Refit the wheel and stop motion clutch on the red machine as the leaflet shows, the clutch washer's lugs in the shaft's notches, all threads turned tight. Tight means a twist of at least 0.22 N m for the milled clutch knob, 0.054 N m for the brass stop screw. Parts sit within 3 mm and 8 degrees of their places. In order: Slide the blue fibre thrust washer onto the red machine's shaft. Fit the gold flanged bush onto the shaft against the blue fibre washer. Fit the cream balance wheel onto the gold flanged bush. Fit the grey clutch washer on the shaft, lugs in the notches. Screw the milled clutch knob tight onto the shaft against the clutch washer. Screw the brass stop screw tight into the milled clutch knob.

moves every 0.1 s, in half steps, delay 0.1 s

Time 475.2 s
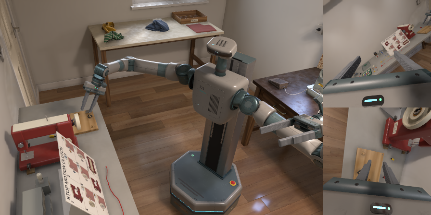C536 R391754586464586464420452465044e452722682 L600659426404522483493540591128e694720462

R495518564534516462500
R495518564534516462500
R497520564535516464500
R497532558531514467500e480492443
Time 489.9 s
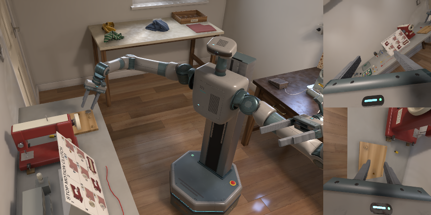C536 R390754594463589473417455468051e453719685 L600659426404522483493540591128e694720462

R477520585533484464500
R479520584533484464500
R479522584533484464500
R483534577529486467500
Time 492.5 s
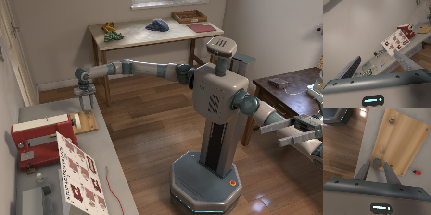C536 R384777618499600500415500447051e448723673 L600659426404522483493540591128e694720462

hold
R503506501
hold
hold
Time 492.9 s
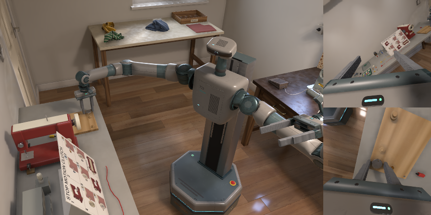C536 R384781618499600500415500447051e448724674 L600659426404522483493540591128e694720462

hold
R500498500500500500460
R500498500500500500460
R500498500500500500460
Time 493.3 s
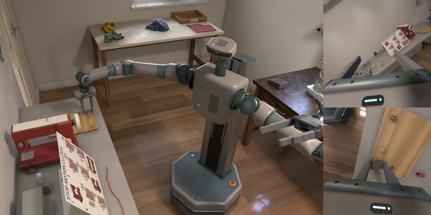C536 R384781618499600500415499447038e448724674 L600659426404522483493540591128e694720462

R501498502500500500490
R501498502500500500490
R503498501500500500490
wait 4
R501498502
hold
hold
R501476502
R502452499
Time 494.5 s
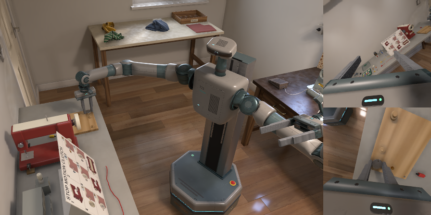C536 R384781618500600500415500447038e448724674 L600659426404522483493540591128e694720462

R503426495499498504500
R506414487501496508500
R512420471500492519500
R516432453500488532500
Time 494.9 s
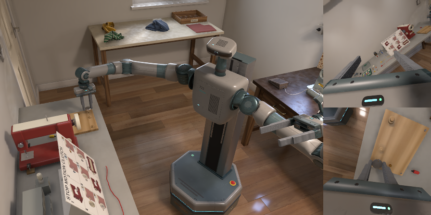C536 R384773617498600500415498447038e448721673 L600659426404522483493540591128e694720462

R522448438500486540500
R526460431499484544500
R527466426498482547500
R526470424499480549500
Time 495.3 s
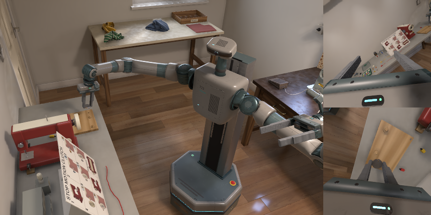C536 R387763608478598500421483441038e448720675 L600659426404522483493540591128e694720462

R528470424499480549500
R528468422499480549500
R529466421499480549500
R529466421499480549500
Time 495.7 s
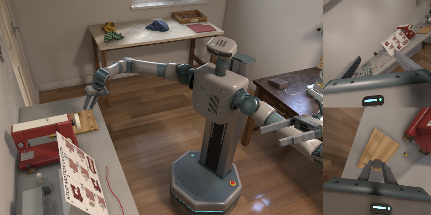C536 R391759596453588497435463433038e449721676 L600659426404522483493540591128e694720462

R530466423499480549500e491510471
R530466423499480549500e490512468
R529464421499482549500e487512458
R531464421499482549500e486520456
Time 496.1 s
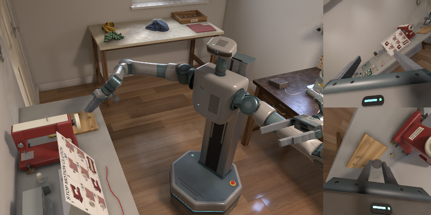C536 R395754583432573491455449427038e447722672 L600659426404522483493540591128e694720462

R531462421499480549500
R534462422499480551500
R534462422499480551500
R536462421499482551500
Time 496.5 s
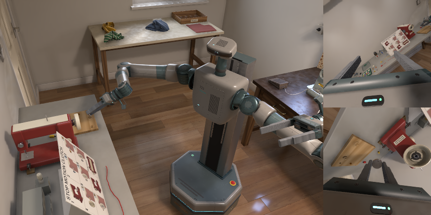C536 R399748570416552483478440423038e445726665 L600659426404522483493540591128e694720462

R536460421499482549500
R538460421499480549500
R538460423499480549500
R534462424501480548500
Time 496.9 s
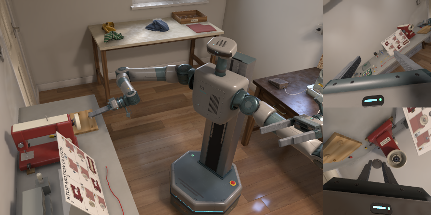C536 R405742558408528474502437422038e444731656 L600659426404522483493540591128e694720462

R520464424499482544500
R501470430500486538500
R480480445500490525500
R469488462494494513500e498502482
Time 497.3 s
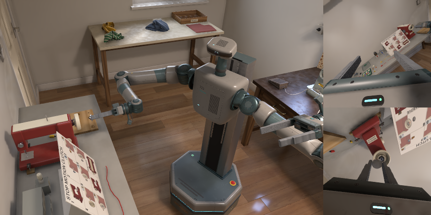C536 R408737545406506465525441423038e443735649 L600659426404522483493540591128e694720462

R471492480463498491500e502512493
R480496492428500473500e507528496
R489498499399500459500e512546498
R494498500386500452500e515556500
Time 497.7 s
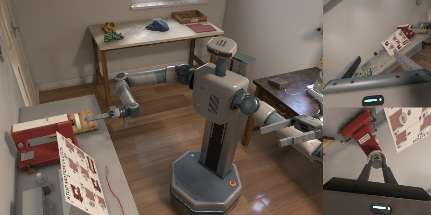C536 R404735540407500463526430434038e443737647 L600659426404522483493540591128e694720462

R494498502382500452500
R496498501379500450500
R494498502379500450500e523564493
R494498502379500450500
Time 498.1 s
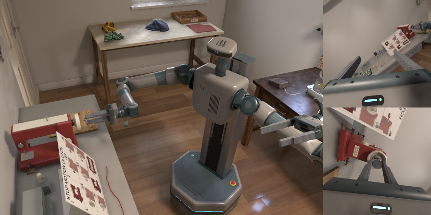C536 R403735540407500463504401489038e446746647 L600659426404522483493540591128e694720462

R494498502379500450500
R494500502386500452500e527566487
R496498501416500466500
hold
